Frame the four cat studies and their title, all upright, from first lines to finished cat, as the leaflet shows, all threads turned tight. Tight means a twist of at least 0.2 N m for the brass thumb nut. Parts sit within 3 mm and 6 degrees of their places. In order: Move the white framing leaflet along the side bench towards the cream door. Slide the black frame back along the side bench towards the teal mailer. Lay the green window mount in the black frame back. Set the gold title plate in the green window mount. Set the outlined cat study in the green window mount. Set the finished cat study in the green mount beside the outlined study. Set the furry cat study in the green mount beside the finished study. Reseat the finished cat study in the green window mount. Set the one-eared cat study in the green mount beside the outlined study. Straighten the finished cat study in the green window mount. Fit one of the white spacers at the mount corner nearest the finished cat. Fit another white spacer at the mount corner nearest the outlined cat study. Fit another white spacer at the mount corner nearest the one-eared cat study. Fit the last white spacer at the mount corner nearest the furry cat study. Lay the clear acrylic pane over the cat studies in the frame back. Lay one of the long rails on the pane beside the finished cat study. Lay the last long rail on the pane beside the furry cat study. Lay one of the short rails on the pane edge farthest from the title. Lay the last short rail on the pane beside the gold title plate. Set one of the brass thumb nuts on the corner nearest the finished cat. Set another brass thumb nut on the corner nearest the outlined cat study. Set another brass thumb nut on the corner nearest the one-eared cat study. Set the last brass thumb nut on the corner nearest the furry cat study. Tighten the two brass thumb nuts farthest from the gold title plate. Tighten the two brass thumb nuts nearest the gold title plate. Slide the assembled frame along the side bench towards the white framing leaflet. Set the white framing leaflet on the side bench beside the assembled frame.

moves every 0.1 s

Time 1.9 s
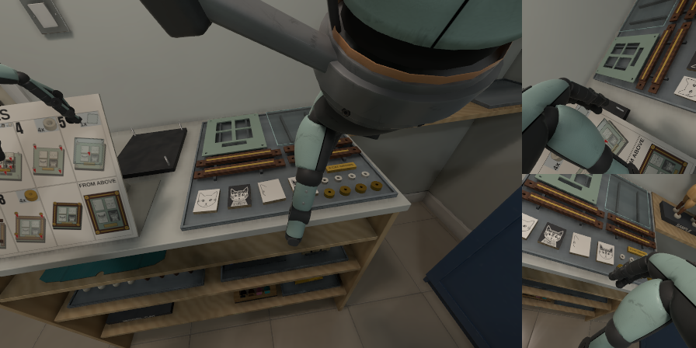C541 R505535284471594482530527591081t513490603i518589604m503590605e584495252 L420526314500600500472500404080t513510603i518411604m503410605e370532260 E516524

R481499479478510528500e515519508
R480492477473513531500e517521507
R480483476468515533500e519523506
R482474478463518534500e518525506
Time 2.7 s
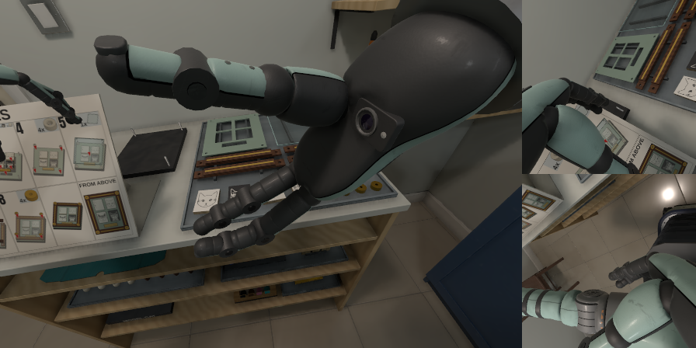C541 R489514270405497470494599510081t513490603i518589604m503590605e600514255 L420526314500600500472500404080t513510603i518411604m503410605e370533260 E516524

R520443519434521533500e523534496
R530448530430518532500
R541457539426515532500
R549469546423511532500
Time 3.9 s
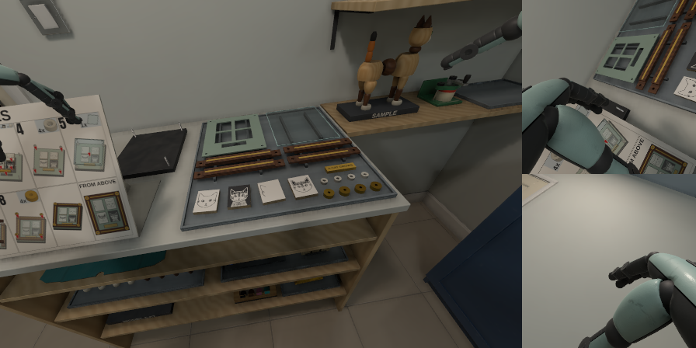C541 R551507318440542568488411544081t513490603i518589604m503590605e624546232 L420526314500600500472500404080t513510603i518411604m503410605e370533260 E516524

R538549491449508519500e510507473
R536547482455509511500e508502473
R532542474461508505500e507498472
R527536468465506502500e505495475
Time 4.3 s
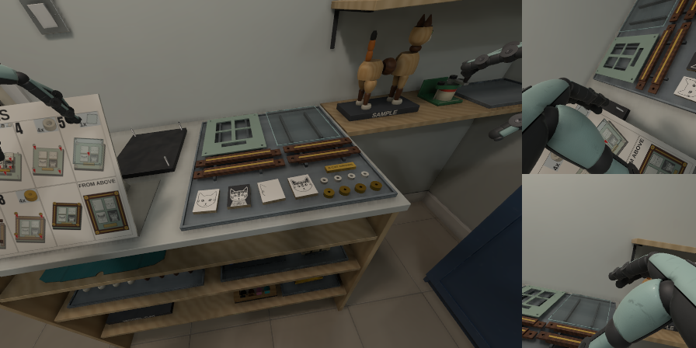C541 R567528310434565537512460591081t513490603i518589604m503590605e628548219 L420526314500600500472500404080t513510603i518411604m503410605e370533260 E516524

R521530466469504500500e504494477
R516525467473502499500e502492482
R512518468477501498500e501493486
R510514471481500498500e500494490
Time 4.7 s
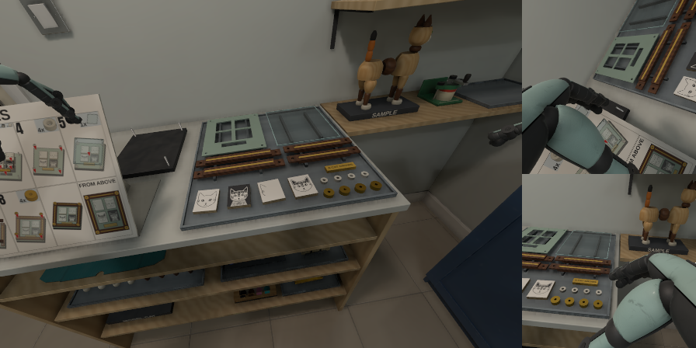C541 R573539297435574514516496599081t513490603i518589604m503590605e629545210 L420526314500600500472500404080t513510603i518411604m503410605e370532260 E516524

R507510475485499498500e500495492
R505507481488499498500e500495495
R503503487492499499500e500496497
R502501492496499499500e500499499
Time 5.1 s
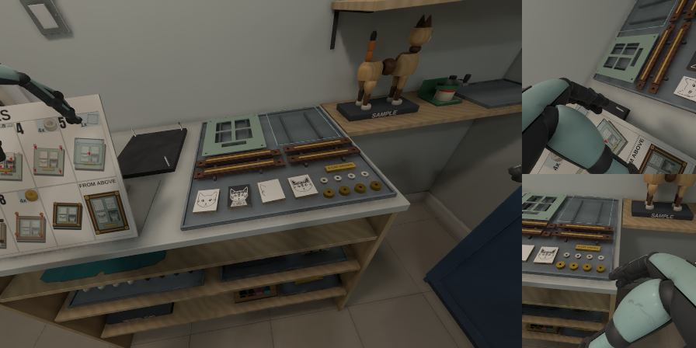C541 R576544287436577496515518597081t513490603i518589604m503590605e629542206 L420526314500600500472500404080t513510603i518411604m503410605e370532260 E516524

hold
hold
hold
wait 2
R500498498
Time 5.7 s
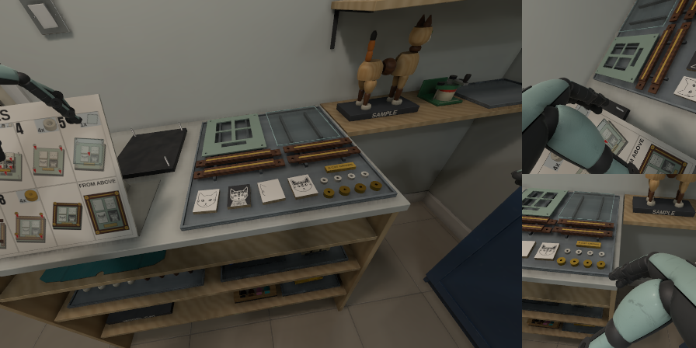C541 R576544286436577495515519597081t513490603i518589604m503590605e629543206 L420526314500600500472500404080t513510603i518411604m503410605e370532260 E516524

R500497497
hold
hold
R500499499
L501500499500500499500
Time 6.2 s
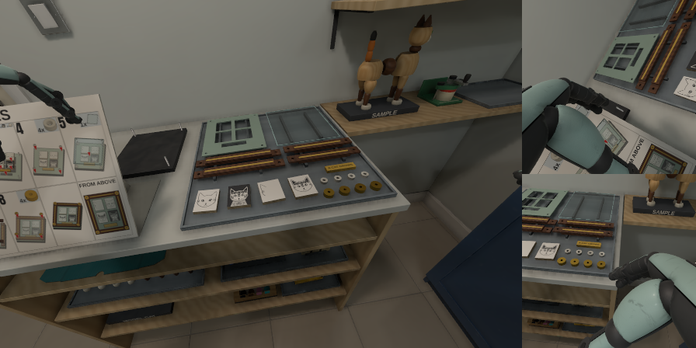C541 R576544286436577495515519597081t513490603i518589604m503590605e629542206 L420526314500600500472500404080t513510603i518411604m503410605e370532260 E516524

L508506500497501495500
L519515500493502489500e500506504
L530523500490502483500e500512507
L539527499486502478500e500516509
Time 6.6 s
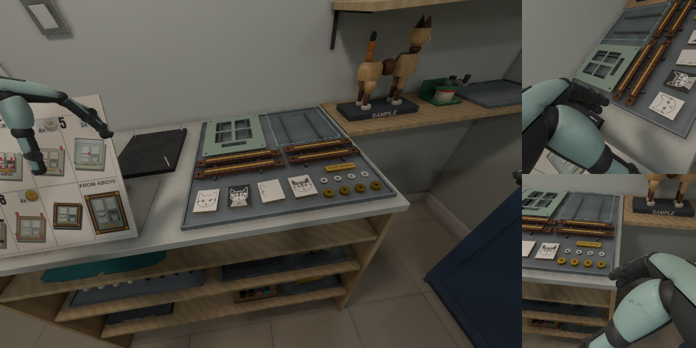C540 R576544286437577495515519597081t513490603i518589604m503590605e629542206 L431534314519597487469494405080t513510603i518411604m503410605e370535262 E516524

L544527498484503475500e501518511
L545523496484503476500e502517512
L540517495485502479500e502515511
L530511495489501484500e502513509
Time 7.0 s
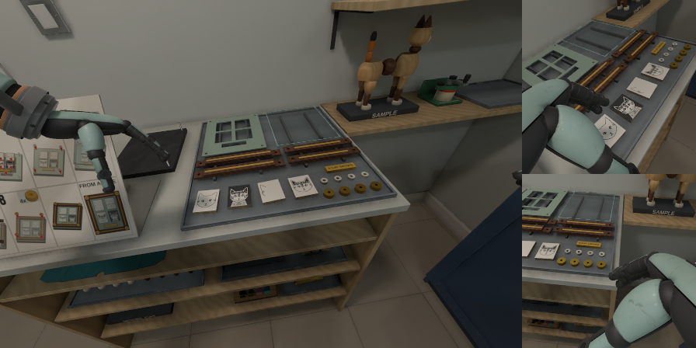C540 R576544286437577495515519597081t513490603i518589604m503590605e629542206 L450544312547581465462482409080t513510603i518411604m503410605e370542266 E516524

L517505496494501491500e502507506
hold
hold
hold
hold
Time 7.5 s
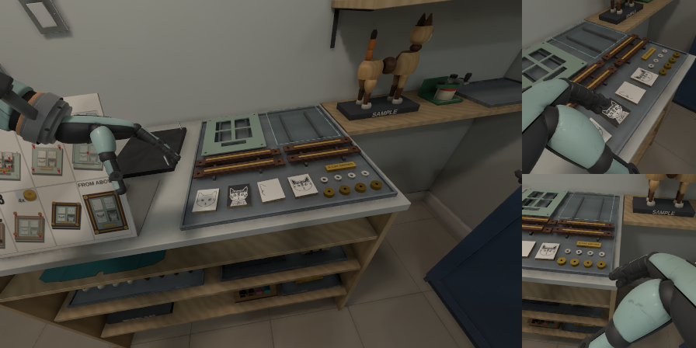C541 R576543286436577495515519597081t513490603i518589604m503590605e629542206 L453544311551577462461481410080t513510603i518411604m503410605e371544267 E516524

hold
hold
L500498498
L499497497
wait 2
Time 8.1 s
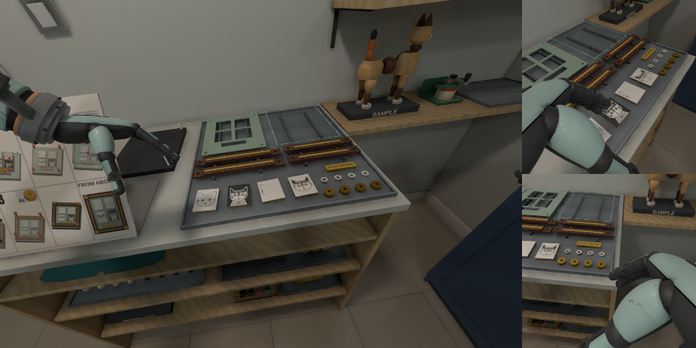C541 R576544286436577495515519597081t513490603i518589604m503590605e629542206 L453543311551577462461481410080t513510603i518411604m503410605e371544267 E516524

hold
E512499
E538496
E571492
E596489
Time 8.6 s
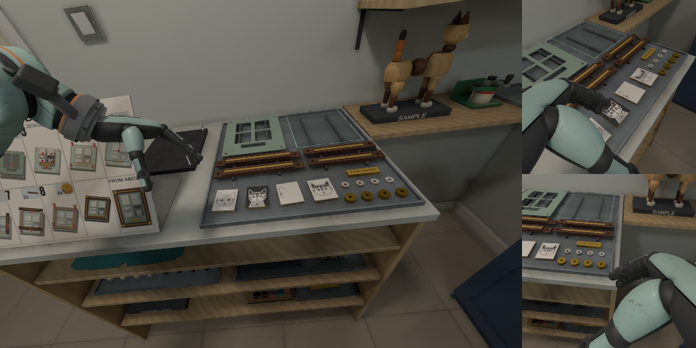C540 R581544279436577500523519596081t513490603i518589604m503590605e626542195 L460544314547577458453481414080t513510603i518411604m503410605e374544278 E521523

E603488
E589490
E558493
hold
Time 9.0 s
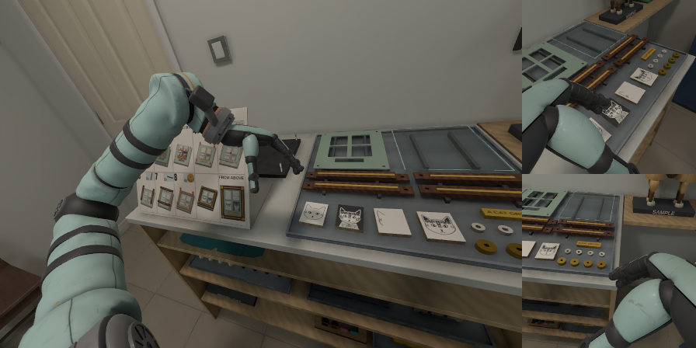C532 R594546240442577527561519577081t513490603i518589604m503590605e601545144 L499546322526577442422481441080t513510603i518411604m503410605e406547324 E546520

hold
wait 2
L499499499
hold
hold
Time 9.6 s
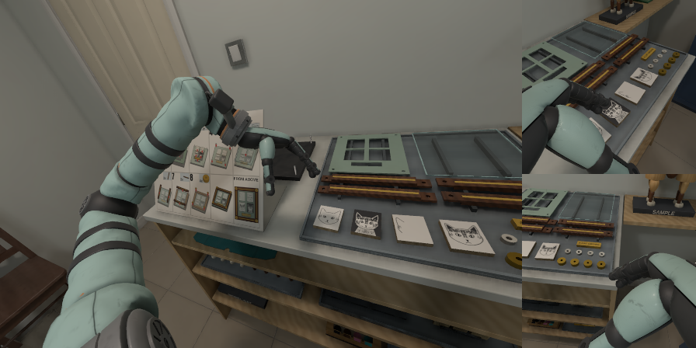C531 R594547236443577529564519575081t513490603i518589604m503590605e597545140 L502547322523577441419481444080t513510603i518411604m503410605e410547328 E549520

B499504503
B498513508
B497523513
B495532519
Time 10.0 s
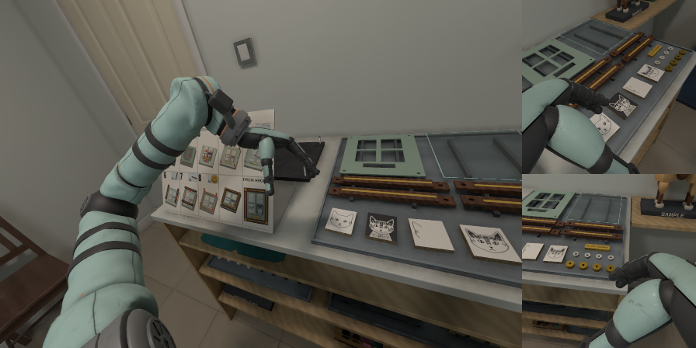C531 R594547236443577529564519575081t513490603i518589604m503590605e597545139 L502546323523578441419481444080t513510603i518411604m503410605e411547328 E549520

B493541525
B492548529
B490554532
B489559536
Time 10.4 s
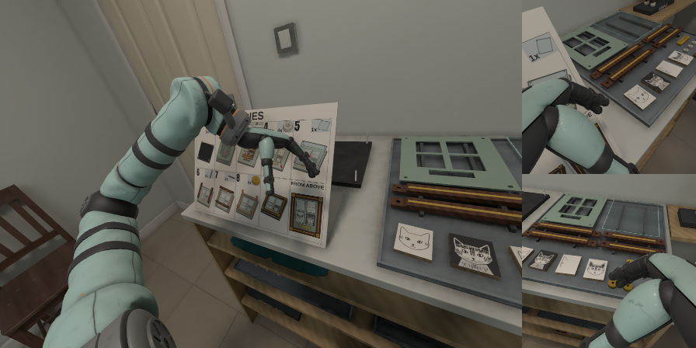C531 R594547236443577529563519575081t513490603i518589604m503590605e598545137 L502547322523577441419481444080t513510603i518411604m503410605e413547327 E549520

B488563538
B488566540
B488567540
B488566540
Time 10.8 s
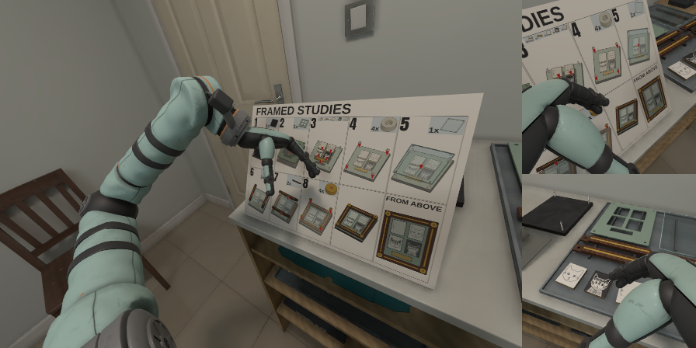C531 R594547236443577529563519575081t513490603i518589604m503590605e599545136 L502547322523577441419481444080t513510603i518411604m503410605e414547326 E549520

B488563538
B489560536
B491555533
B492548530
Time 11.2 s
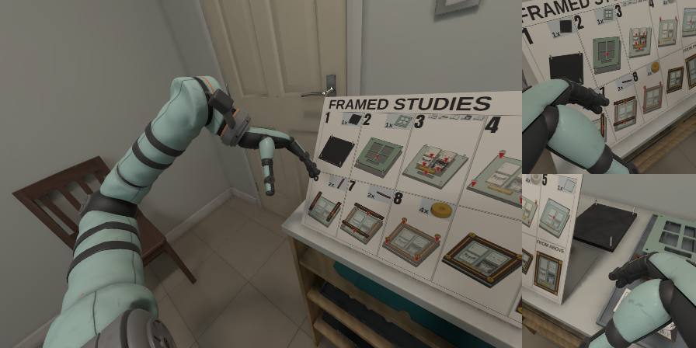C531 R595546236443577529564519575081t513490603i518589604m503590605e599545137 L503547322523577441419481444080t513510603i518411604m503410605e414547326 E549520

B493541525
B494532520
B496523514
B498514508
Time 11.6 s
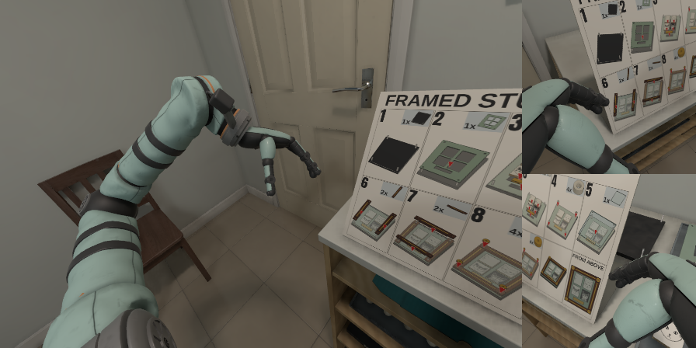C531 R595546236443577529564519575081t513490603i518589604m503590605e599545139 L503547322524577441419482444080t513510603i518411604m503410605e412547327 E549520

L502498497
hold
hold
hold
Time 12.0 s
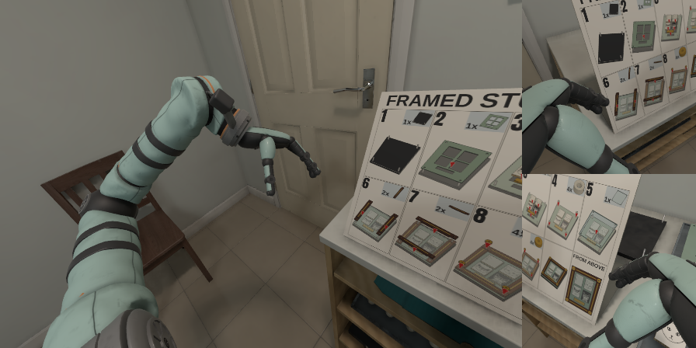C531 R594547236443577529564519575081t513490603i518589604m503590605e597545141 L502547322523577441419481444080t513510603i518411604m503410605e409547328 E549520

hold
hold
hold
hold
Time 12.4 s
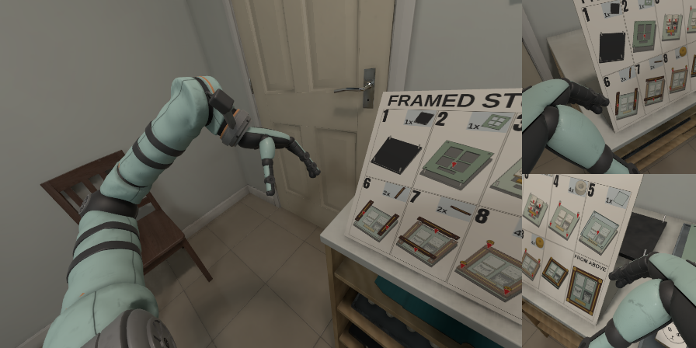C531 R594547236443577529564519575081t513490603i518589604m503590605e597545140 L503547322523577441419481444080t513510603i518411604m503410605e410547328 E549520

hold
E489502
E465505
E431509
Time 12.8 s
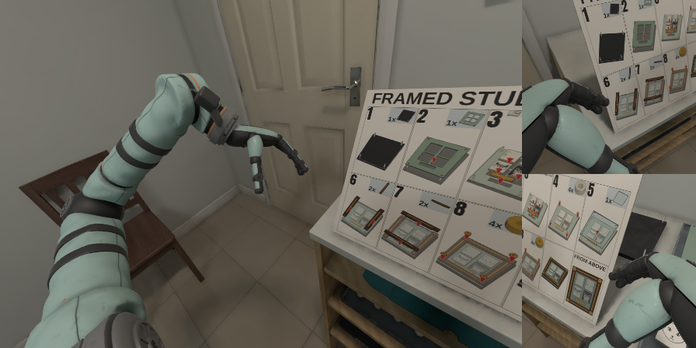C533 R594546244441577524557519580081t513490603i518589604m503590605e604544149 L495546322528577443424481438080t513510603i518411604m503410605e402546320 E544521

E399512
E375515
E365517
E371516
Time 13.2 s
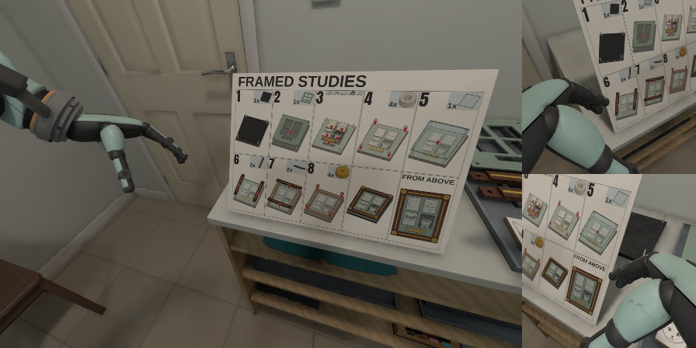C542 R574543289437577492511519598081t513490603i518589604m503590605e629542212 L449543309552577464465481408080t513510603i518411604m503410605e369544262 E514524

E391514
E423510
hold
hold
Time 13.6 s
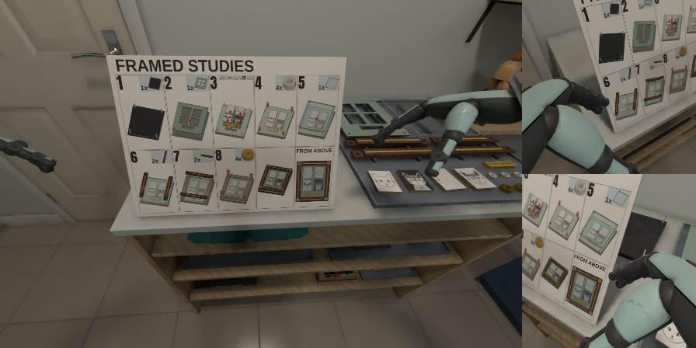C544 R552542309442577474481519596081t513490603i518589604m503590605e628541252 L427542291561577481494481402080t513510603i518411604m503410605e365543222 E496527

hold
hold
hold
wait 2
R500501506499502501500t500505501i500495501m500495500 L499500508499498499500t500495501i500505501m500505500
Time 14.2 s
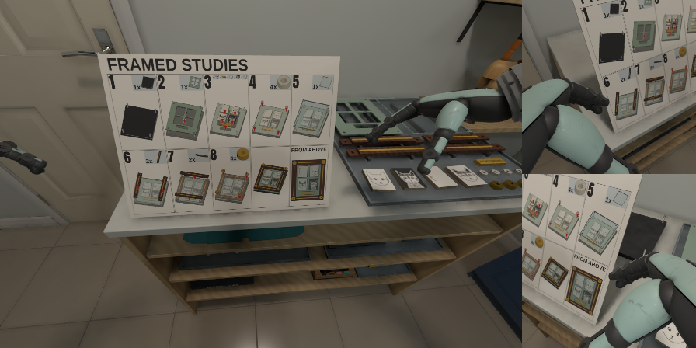C545 R550542311442577473480519596081t513490603i518589604m503590605e628541255 L426542290561577483496481402080t513510603i518411604m503411605e365543220 E494527

R499503513497505503500t500510501i500490501m500489500 L499502517498496497500t500490501i500510501m500511500
R499504518496506504500t500511501i500488501m500488500 L499504524497494496500t500489501i500512501m500512500
R499504519496507503500t500513500i500488500m500488500 L499505528496493495500t500487500i500512500m500512500
R499504520496507503500t500512500i500489500m500488500 L498504528496493495500t500488500i500511500m500512500
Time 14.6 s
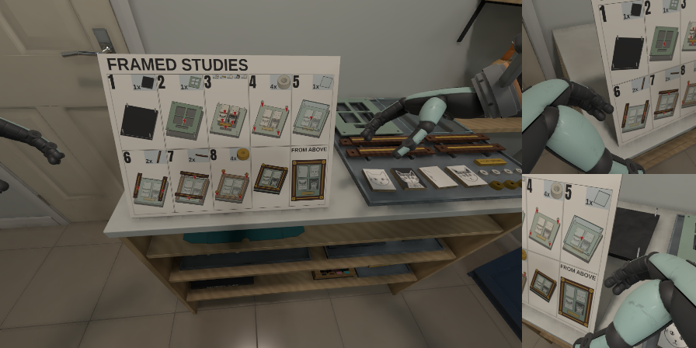C545 R550544318437573473486523596063t513501605i518576606m503577605e626542259 L426544300567573483502476403062t513499605i518424606m503423605e367533221 E494527

R499504520496507504500t500505500i500499500m500496500 L496503527497492495500t500495500i500501500m500504500e528427498
R499504520495508505500t500509500i500495500m500496500 L496502528498491496500t500491500i500505500m500504500e527448510
R499504522495508504500t500502500i500499500 L500505530497493495500t500499500i500501500e518477524
R498505523496508504500t500504500i500496500m500495500 L499506531496493495500t500496500i500504500m500505500e510496528
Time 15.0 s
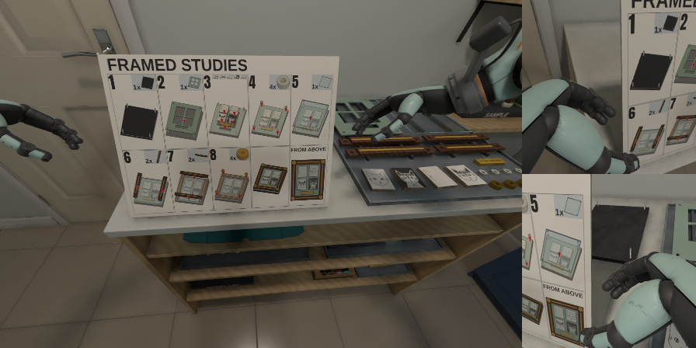C545 R549547328430567475495530595047t513511605i518570606m504571605e623545265 L425546313573567487510470405047t513489605i518430606m504430605e376511225 E494527

R497505523496508504500t500503500m500498500 L498506530496492495500t500497500m500501500e506504528
R498504520496507504500t501517498i500489499m500495499 L498504529497492495500t501483497i500511499m500505499e506505527
R498503517496507504500t500500499i500499500m500499500 L498503528497493494500t500500499i500501500m500501500e507507527
R499503516496507503500t500497500i500500499m500499500 L500504524497494495500t500503500i500500499m500501500e507508525
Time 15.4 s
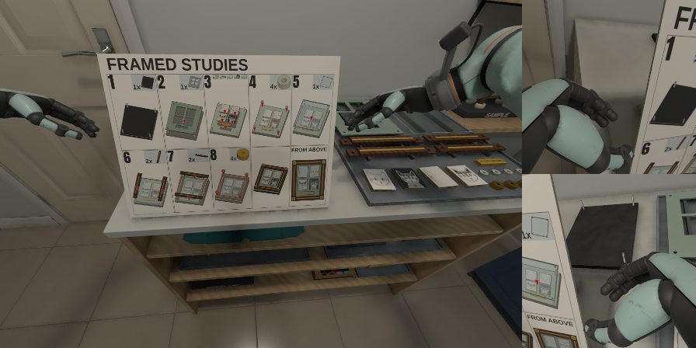C545 R548549337423560479504537593032t513520604i518563605m504566605e620548270 L424549327579561491517463409032t513480603i518437605m504434605e379513236 E494527

R499502515497505503500i500503500 L500503519498494496500i500497500e506506520
R499501509499503502500i500501500 L500501511499496498500i500499500e504504512
hold
L500498498
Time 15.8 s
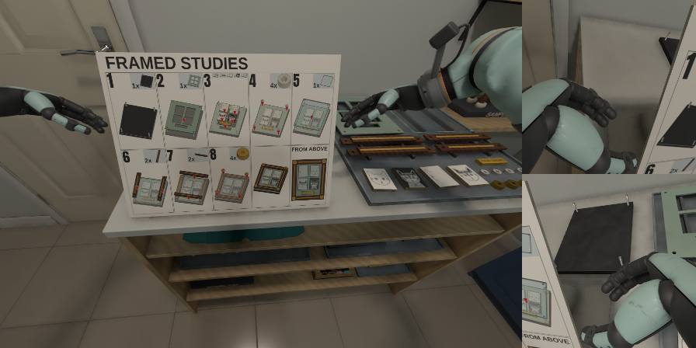C545 R547550341421558481507539592041t513513604i518567605m504567605e618549272 L425550332581558493521460411041t513488604i518433605m504433605e381515240 E494527

hold
hold
hold
hold
L497496498
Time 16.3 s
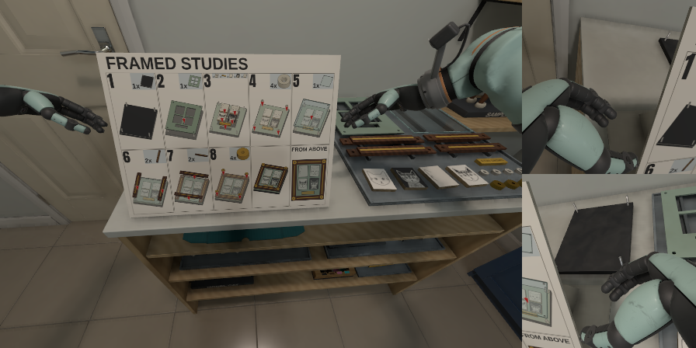C545 R547550342421558481507539592042t513512604i518567605m504567605e618549272 L424550332581558493521460411042t513488604i518433605m504433605e381515240 E494527

L491492496501498501500
L484489493502497502500
L478486491502496503500e496497488
L472483489502494503500e495496483
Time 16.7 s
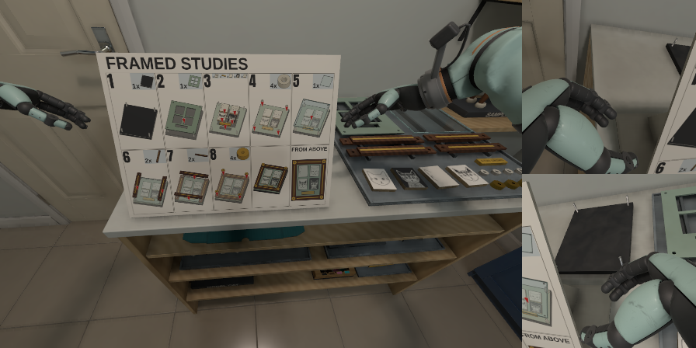C545 R547550342421558481507539592042t513512604i518567605m504567605e618549272 L418546331580560498526463411042t513488604i518433605m504433605e379514236 E494527

L468483486503493503500e493498481
L465484483503492502500e491502479
L463486482502492501500e490507478
L464490481502492500500e489512480
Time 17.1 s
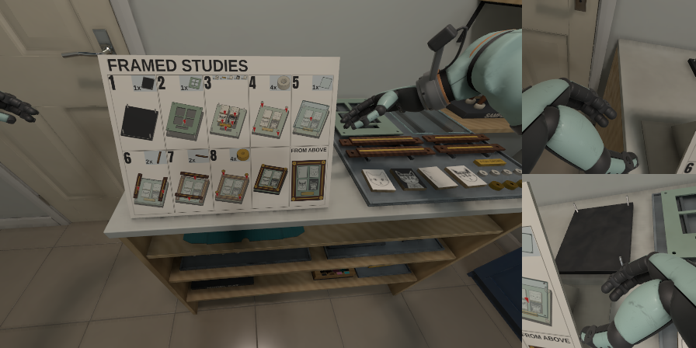C545 R547550342420558481507539592042t513512604i518567605m504567605e618549272 L402540325578562510537467413042t513488604i518433605m504433605e374517226 E494527

L467495482501492499500
L473501484500494497500
L481508488500496495500e489525492
L490512494499498495500e490530500
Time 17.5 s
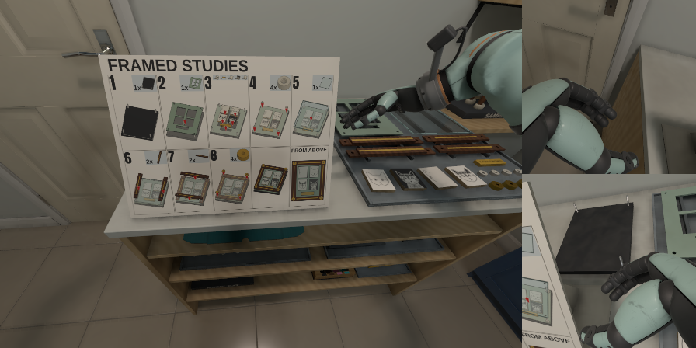C545 R547550342421558481507539592042t513512604i518567605m504567605e618550273 L391540320579559518544467416042t513488604i518433605m504433605e368527219 E494527

L501514501499500495500e492531509
L512515505498503495500e495528515
L522515509498505496500e497528522
Re499499500 L531511513498507498500e500524528
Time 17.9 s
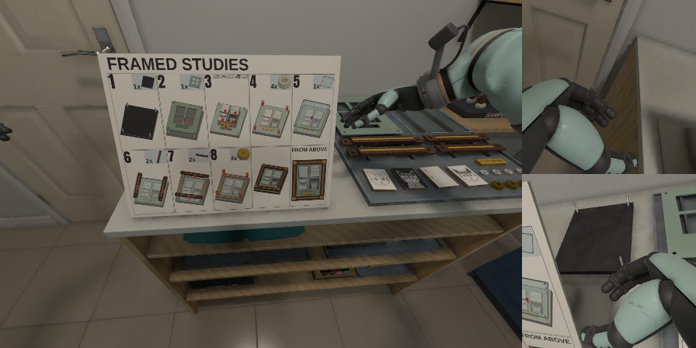C545 R547550342421558481507539592042t513512604i518567605m504567605e618549272 L394548322584552514538461416042t513488604i518433605m504433605e366540225 E494527

L537508515498508499500e504521534
L540505516499508500500e506517534
L540501515500508502500e508510533
L538498512500508503500e509506530
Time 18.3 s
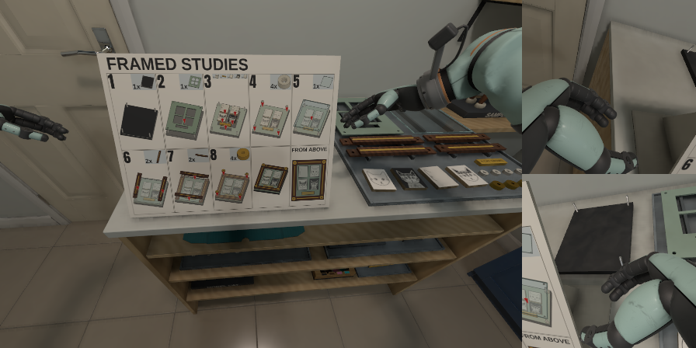C545 R547550342421558481507539592042t513512604i518567605m504567605e618549272 L408551328585553504529459414042t513488604i518433605m504433605e368546238 E494527

L534496508500507503500e510503529
L529495506500506503500e509502524
L522496504501505503500e508500519
L514497502
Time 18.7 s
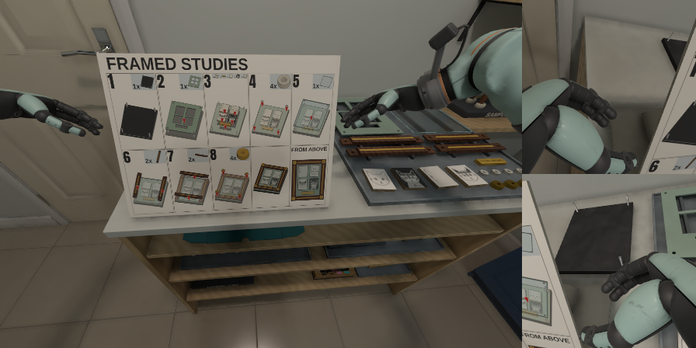C545 R547550342421558481507539592042t513512604i518567605m504567605e618549272 L422550331582557494522460411042t513488604i518433605m504433605e372546248 E494527

L506497500
L501499499500500500500
hold
hold
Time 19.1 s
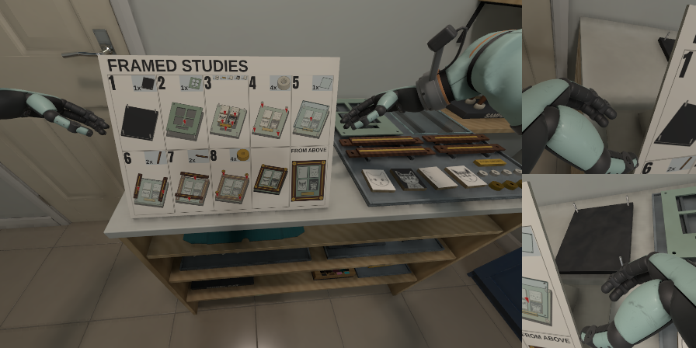C545 R547550342421558481507539592042t513512604i518567605m504567605e618549272 L425550332582557494521460411042t513488604i518433605m504433605e372547249 E494527

hold
R493498498t500505500i500495500m500495500 L508498499t500495500i500505500m500505500
R485498496 L515498500
R483499496499501500500t500505500i500495500m500495500 L517498500500501500500t500495500i500505500m500505500
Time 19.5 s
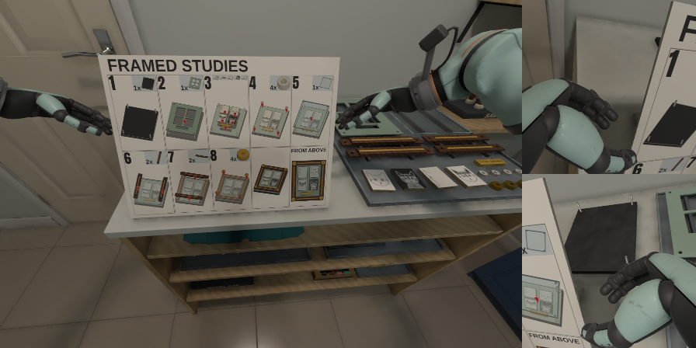C545 R543550341421558481507539592034t513516605i518563605m504563605e617549273 L429550333581558493521460411034t513484604i518437605m504437605e373547250 E494527

R483498497t500504500i500495500m500495500 L516498500t500496500i500505500m500505500
R483498497t500504500i500497500m500499500e491505511 L517498500i500502500m500501500
R484498497t501515497i500490498m500495499 L516498500t501487497i500509498m500504499
R486499497t500502500i500498500m500499500 L514498500t499500500i500501500m500501500
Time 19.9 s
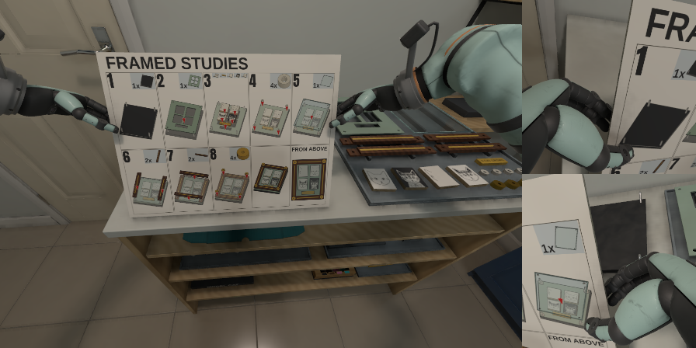C545 R536549340420558482508540591019t513525604i518555605m504558605e614549276 L436549333581558493520460411021t513477603i518444605m504441605e374547253 E494527

R489498497i500501500 L511497500t500489497i500508498m500505499
R494498498t499494501 L506498499t499504501i500497501m500500501
hold
hold
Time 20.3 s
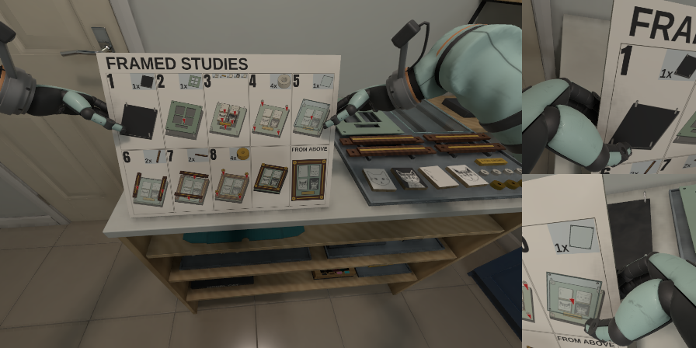C545 R534549340420558481508540591025t513521604i518558605m504559605e613549278 L438549333581558493520460411021t513477604i518443605m504442605e375547255 E494527

Rt500503500i500498500m500498500 Lt500500501i500502500m500503500
Rt500505500i500496500m500495500 Lt500496501i500505500m500506500
Rt500505500 Lt500495500
Rt500505500i500496500m500495500 Lt500495500i500505500m500506500
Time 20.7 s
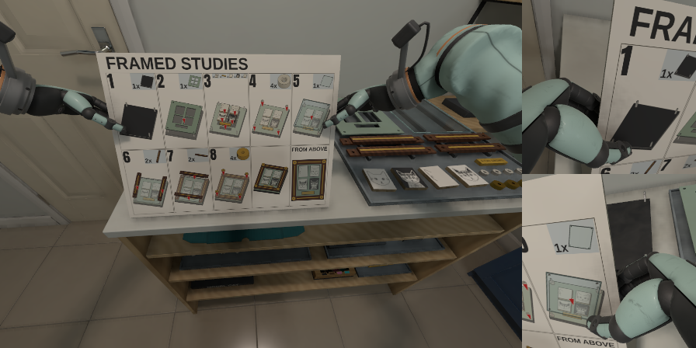C545 R534550340420558481508540591017t513525604i518555605m504554605e613549278 L438549333581558493520460411015t513475605i518447605m504447606e375547254 E494527

Rt500504500i500496500m500495500 Lt500494500i500505500m500506500
Rt500504500i500496500m500495500 Li500505500m500506500
Rt500504500i500496500m500495500 Lt500495500i500505500m500506500
Rt500504500i500496500m500495500 Lt500494500i500505500m500506500
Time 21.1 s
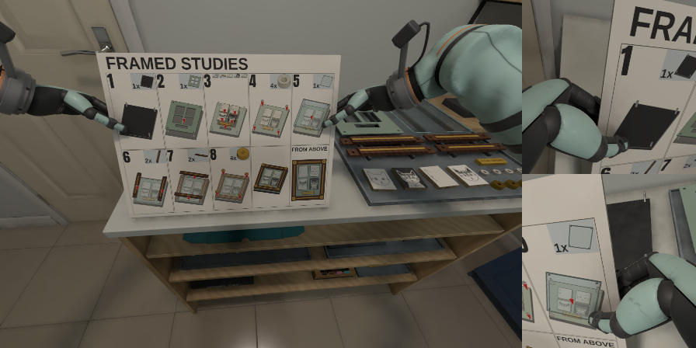C545 R534550340420558481508540591007t513529605i518550605m504548605e613549278 L438549333581558493520460411004t513470605i518452606m504454606e375547254 E494527

Rt500504500i500496500m500495500 Lt500494500i500506500m500505500
Rt500505500i500495500m500495500 Lt500498499i500504500m500501499
Rt500502500i500495500m500495500 Lt501492497i500504498m500503498
Rt500499500i500495500m500499500 Lt502484493i499508495m500506496
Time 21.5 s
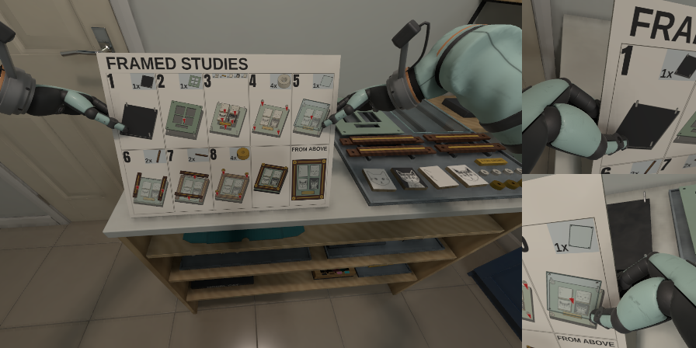C545 R534549340420558482508540591001t513531605i518545606m504544606e613549278 L438549333581558493520460411000t513468605i518456605m503456606e375547254 E494527

Rt500505498i500498499m500498498 Lt502479491i499511494m500507496
Rt501514495i499494497m500496497 Lm501507496
Rt502521492i499491495m500494497 Lm501508496
Rt502521491i499489495m500493497
hold
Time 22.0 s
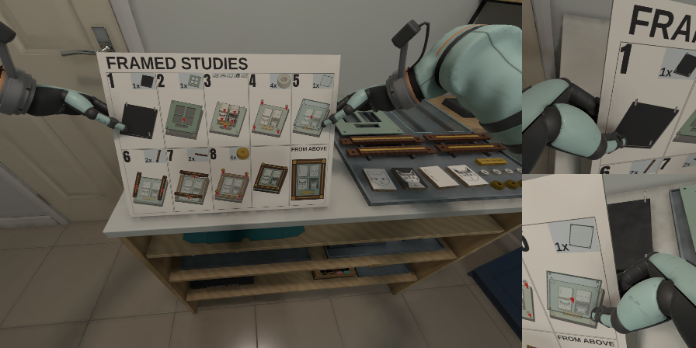C545 R534549340420558481508540591000t513534604i517544605m503544605e613549278 L438550333581558493520460411000t513466604i518456605m504456605e375547255 E494527

R501496499m501492496 L500496499
R501494499 L500493499
R501492499 L500491499
R500490498 L500490498
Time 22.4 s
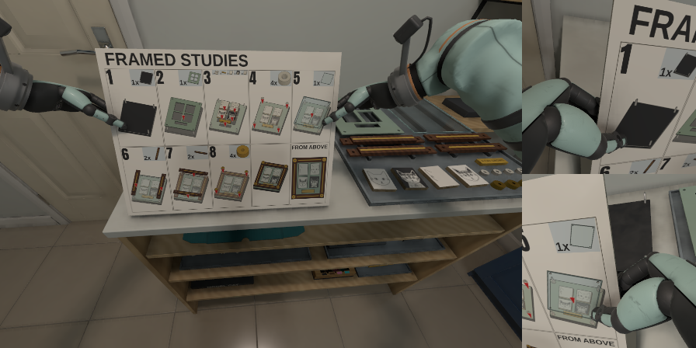C545 R534548340420558481508540591000t513534604i517544605m503544606e613548278 L438548333581558493520460411000t513466604i519456605m504456605e376546255 E494527

R500489498 L500490498
R500489498 L500490499
L500493499
R501496499
